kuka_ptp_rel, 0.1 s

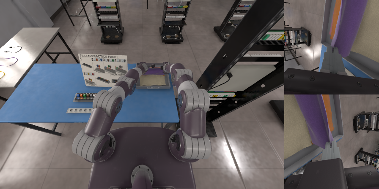R joints 2 59 37 35 20 4 -111, 739 -206 131, 71 0 -71, 71 0 71, 2. L joints -21 69 33 18 -46 22 149, 736 -6 137, 72 1 -69, -69 1 -72, 2. Torso joints 768. Base. Camera 14 -1 848, 52 0 -86, 0 -100 0

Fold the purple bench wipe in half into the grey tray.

R: PTP_REL {A1 0.01, A2 -0.54, A3 1.12, A4 0.07, A5 0.23, A6 0.17, A7 -0.18}
R: GRIP(0.7)
L: PTP_REL {A1 -0.05, A2 -0.75, A3 1.35, A4 0.33, A5 0.09, A6 -0.40, A7 0.32}
L: GRIP(1.7)
